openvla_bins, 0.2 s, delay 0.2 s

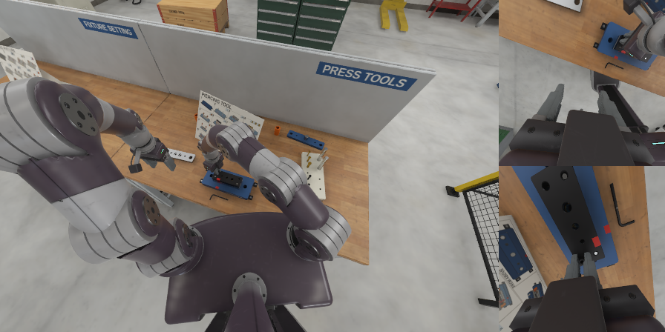R -171 25 883, 0 50 86, -53 73 -43, 12. L -330 -3 636, -1 50 87, 99 15 -8, 66. Base. Camera 863, 0 -50 -86

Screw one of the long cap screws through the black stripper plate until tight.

127 128 128 127 128 128 58 128 128 128 128 128 128 179 128 128 128
